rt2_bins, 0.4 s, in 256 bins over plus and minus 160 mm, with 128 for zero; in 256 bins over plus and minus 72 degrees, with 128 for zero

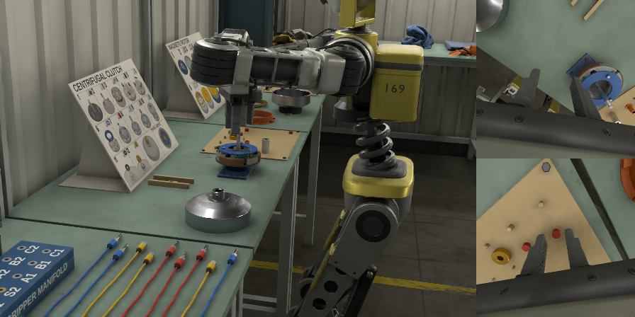R 412 -397 32, 0 1 -100, -34 -94 -1, 28. L 314 128 158, 0 0 -100, 52 -86 0, 46. Base. Camera -89 1574 560, 25 -92 -31, -96 -27 3

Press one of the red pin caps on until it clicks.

0 128 128 128 128 128 128 191 118 197 130 127 128 129 149 128 128 128
